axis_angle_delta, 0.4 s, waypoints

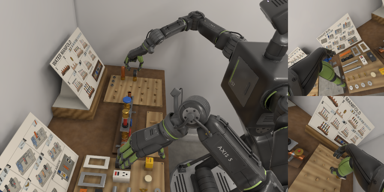R 509 -354 996, 1 -1 -100, 98 -18 1, 38, tips 15 21 124, 24 73 125, 6 73 125, -10 41 66, -21 39 59. L 519 298 1113, 0 0 -100, -100 0 0, 96, tips 15 12 123, 21 -106 124, 4 -106 125, -13 -107 122, -28 -104 102. Base. Camera 584 650 1635, -11 -76 -64, -99 8 8

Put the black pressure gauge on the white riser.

right position: -2.1 -14.6 -5.7; rotation: 0.10 0.02 0.99 2.5; gripper: 3.8; thumb: 0.0 0.0 0.0; index: 0.0 0.1 0.0; middle: 0.0 -0.1 0.0; ring: 0.0 0.0 0.0; little: 0.0 0.0 0.0
left position: 0.0 -0.1 0.0
base: 0.0 0.0 0.0
